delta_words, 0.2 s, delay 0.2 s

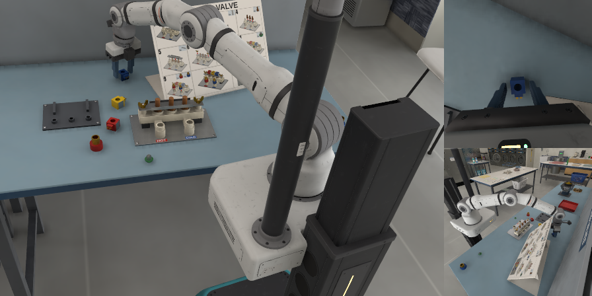R -273 865 1383, -8 99 8, 74 1 68, 48. Base. Camera 893, 6 65 76, 100 -9 0

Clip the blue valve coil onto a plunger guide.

R down 1 away 1 close 40 B500500500
